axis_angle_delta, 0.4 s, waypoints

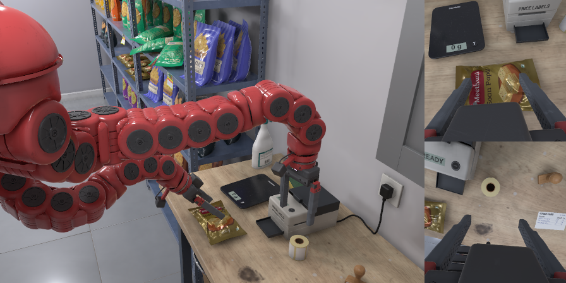R 678 -220 177, 0 0 -100, 0 -100 0, 80. L 604 35 69, 66 -13 -74, -20 -98 0, 80. Camera 57 -764 777, 50 74 -45, 82 -57 -1

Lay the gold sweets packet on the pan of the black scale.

right position: 0.0 0.0 0.0; rotation: -0.25 -0.97 0.04 0.1
left position: -0.1 -0.1 -3.1
